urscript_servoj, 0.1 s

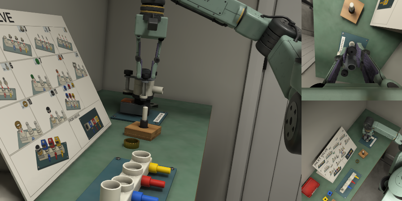R joints 88 110 -69 94 -68 109 -93, 608 -287 143, 0 0 -100, 96 27 0, 25. Torso joints 561. Base. Camera 410 593 261, 19 -96 -21, -97 -22 10
servoj([1.5275, 1.9123, -1.2037, 1.6344, -1.1857, 1.8957, -1.6150])
rq_move(202)
set_torso([0.561])
set_base([0.000, 0.000, 0.0000])

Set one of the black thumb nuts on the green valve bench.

servoj([1.5258, 1.9095, -1.2042, 1.6348, -1.1896, 1.8940, -2.1010])
rq_move(211)
set_torso([0.562])
